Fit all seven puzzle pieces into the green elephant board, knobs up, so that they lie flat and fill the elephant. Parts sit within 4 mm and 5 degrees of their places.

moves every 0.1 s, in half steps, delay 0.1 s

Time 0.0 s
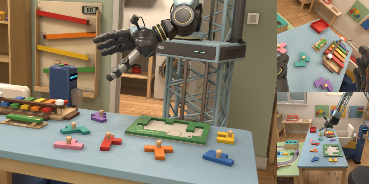C511 R478534540413550497473458587152t500408676i530590678m500590678r470590678e546398598

hold
Ri500503499r500503499
Ri500513494r500513494
Ri500520490r500520490
Ri500528483r500528483
Ri500522485r500522485
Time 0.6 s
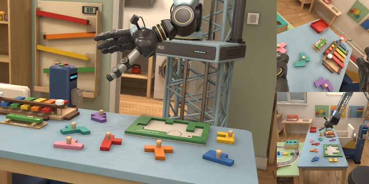C511 R478534540413550497473458587152t500408676i530606671m500590678r470606671e546398598

Ri500512491r500512491
Ri500506495r500506495
Ri500503497r500503497
hold
Ri500503498r500503498
Ri500504496r500504496
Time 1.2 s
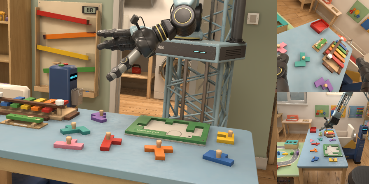C511 R478534540413550497473458587152t500407676i530622660m500590678r470622660e546398598

R500502500i500503497r500503497e498496489
Ri500501499r500501499e497492483
Re497490479
Re497490479
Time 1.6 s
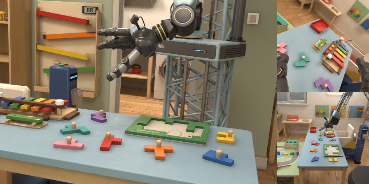C511 R478534540413550497473458587152t500407676i530625657m500590678r470625657e546397597

Re498488476
Re498488473
Re497486471
Re496486470
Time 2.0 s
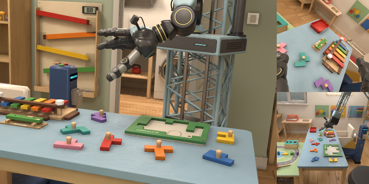C511 R478534540413550497473458587152t500407676i530625657m500590678r470625657e545395592

Re496486470
Re496488470
Re497488471
Re497488471
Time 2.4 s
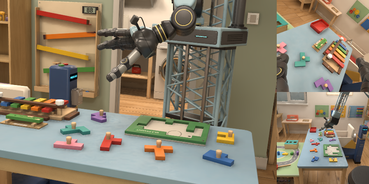C511 R478534540413550497473458587152t500407676i530625657m500590678r470625657e545392586

Re496488472
Re496490472
Re497490474
Re499492478
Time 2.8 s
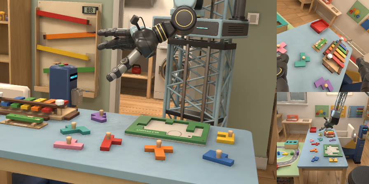C511 R478534540413549497473458587152t500407676i530625657m500590678r470625657e544390580

R500498500e499492482
Re499494487
hold
Re499496494
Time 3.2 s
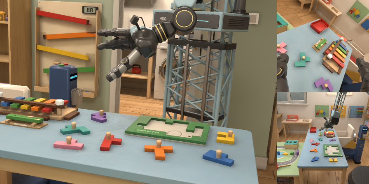C511 R478534540413550497473458587152t500407676i530625657m500590678r470625657e544389576

hold
hold
hold
hold
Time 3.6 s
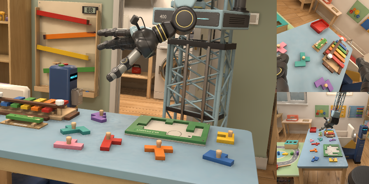C511 R478534540413550497473458587152t500407676i530625657m500590678r470625657e543388575

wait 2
R497498499502494499500t500504500m500497500
R493498500504488500500t500507500m500493500
R490500499508480498500t500510500m500490500
R487504498510476497500t500510499m500490499
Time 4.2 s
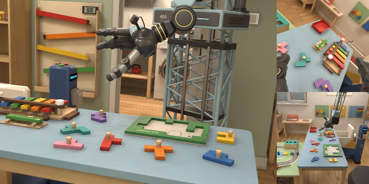C511 R478533539414550494469457585152t500411676i530625657m500586679r470625657e543388576

R485506497510472497500t500510499m500490499
R484510496511470496500t500508500m500490500
R484512496511468496500t500507500m500490500
R483512494509468495500t500506500m500489500
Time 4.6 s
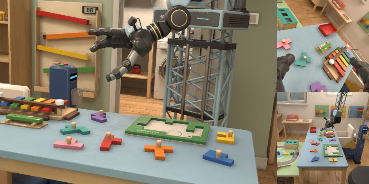C511 R475535538417553482454452574127t500423676i530625657m500573678r470625657e541386577

R482514497508468493500t500507500m500488500
R479514496505468493500t500507500m500488500
R482518497504466491500t500508499m500489500
R481518495501468490500t500508500m500489500
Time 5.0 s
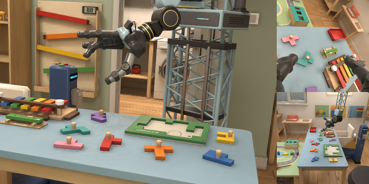C511 R472538537425557468437450559106t500430676i530625657m500559678r470625657e534385580

R482520497500468488500t500509500m500489500
R481520495499470487500t500509500m500488500
R479522496498470485500t500510500m500488500
R479522496495470484500t500509500m500488500
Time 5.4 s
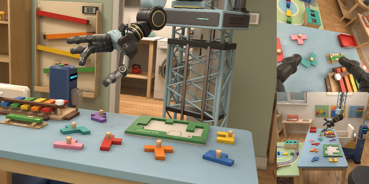C511 R468542535438563454422454543083t500439676i530625657m500546678r470625657e522384584

R479524496494470482500t500509500m500488500
R481524495494472482500t500509500m500488500
R481524495494472482500t500510500m500488500
R481524495494472481500t500511500m500490500
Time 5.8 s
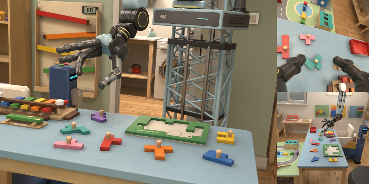C511 R465548534455568442411464527059t500449676i530625657m500532678r470625657e504386592

R482524497494472481500t500512500m500495500
R479524496494472482500t500512500m500497500
R481524495497470483500t500512500
R481526495499470482500t500513500
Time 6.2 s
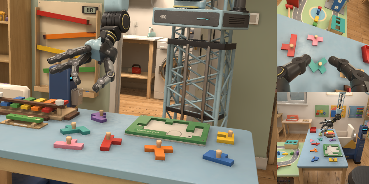C511 R462553533475570433404475511038t500462676i530625657m500523678r470625657e485391603

R481524495500470484500t500503499m500496499e407540579
R484524496502468487500t500509497i500496504m500485495r500496504
R485522495504470491500t500503500i500501500m500500501r500501500
R484522496505472493500t500504500m500504501
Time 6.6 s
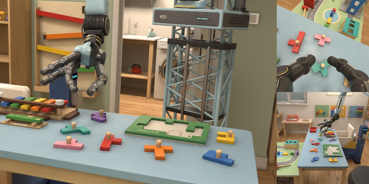C511 R459558532496572431402485490023t500471675i530624657m500518677r470624657e467398617

R486518496506476494500
R489512497505482497500t500502501
R493508495503486498500e460538551
R497508495503488498500e472532535
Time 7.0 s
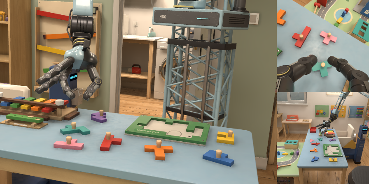C511 R457562531510575434404489473023t500475676i530624658m500521678r470624658e454408631

R493510495504488500500e480526521
R493512495505486501500e506504478
R490516494508482502500e536484433
R494520494511476503500e555478406
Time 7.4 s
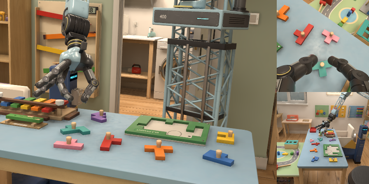C511 R456564531515577438407490464022t500476676i530624658m500522678r470624658e451412634

R493522492515474505500e563482397
R491520496516474507500e566488398
R492520493515476510500e567492404
R494518494515478510500e556500421
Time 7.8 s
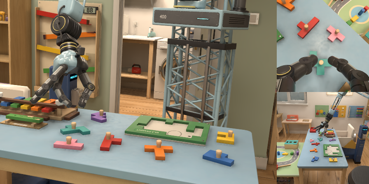C511 R454568530523582448415491448022t500476676i530624658m500522678r470624658e462409615

R494514494511484507500e542504444
R496512498507490505500
R497508499505494504500
R502504499
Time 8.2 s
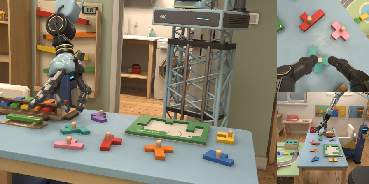C511 R453572529524587457422491438022t500476676i530624658m500522678r470624658e470410603

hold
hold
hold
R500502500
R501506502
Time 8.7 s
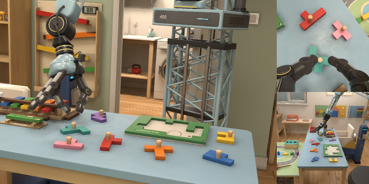C511 R453572529524588459423491436022t500476676i530624658m500522678r470624658e472410602

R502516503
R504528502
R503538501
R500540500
